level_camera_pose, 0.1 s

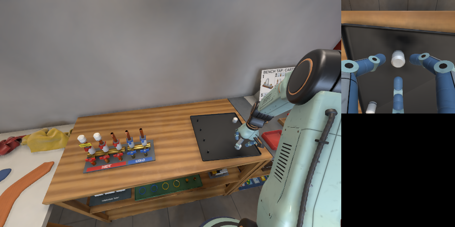R 394 645 408, 0 100 0, -94 0 33, 49, tips 0 -33 146, 27 15 146, -29 17 147. Base. Head -11 45. Camera 1561, 0 71 71, 100 0 0
R598661352500600500406500533049t500500500i500500500m500500500 B500500500 E500500

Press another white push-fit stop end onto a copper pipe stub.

R598666352500600500406500533042t500504500i496498500m504498500
